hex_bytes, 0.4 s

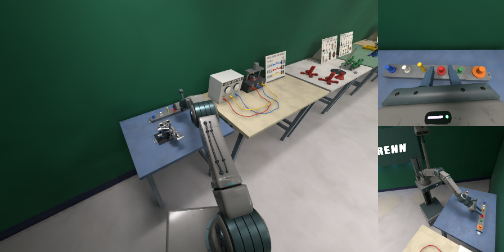R -99 642 873, -49 59 64, 80 0 60, 34. Camera 1526, 0 70 71, 100 0 0

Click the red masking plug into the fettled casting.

76E7EE970800800800B1E
